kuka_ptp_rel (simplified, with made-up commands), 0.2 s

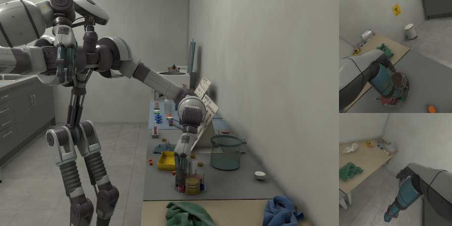R joints 126 81 -72 139 79 -114 90, 460 -387 1298, -1 1 -100, 75 -67 -1, 119, tips 21 -14 152, 30 130 154, 6 130 155. L joints 72 33 -68 97 67 -56 -12, 689 -23 865, 1 -1 -100, -40 92 -1, 39, tips 21 -17 153, 22 -98 155, 9 -54 92. Torso joints 507. Base. Camera 1354 -996 1417, -58 78 -24, 80 60 1

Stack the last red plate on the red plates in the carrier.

L: PTP_REL {A1 0.43, A2 0.15, A3 -0.10, A4 0.32, A5 0.22, A6 -0.20, A7 0.31}
L: GRIP(39.2)
L: SET_middle({middle_x 0.0, middle_y 0.1, middle_z 0.9})
